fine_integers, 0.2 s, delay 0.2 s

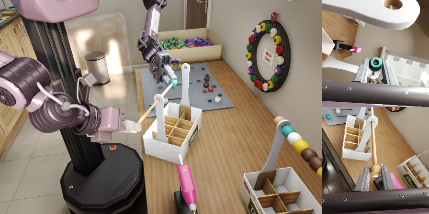R 553 -262 271, 24 74 -63, 88 11 45, 23. L 520 4 266, 79 -61 -13, 18 2 98, 27. Base. Camera 874 -604 656, -46 68 -57, 85 53 -5
55271,-26238,27120,-15376,-21227,-11802,2348,52004,430,26616,15050,8599,5873,2672,0,0,0

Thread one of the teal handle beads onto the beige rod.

55299,-26222,27116,-15371,-21229,-11804,1330,52164,-975,26637,15055,8603,5870,2261,2,-1,2
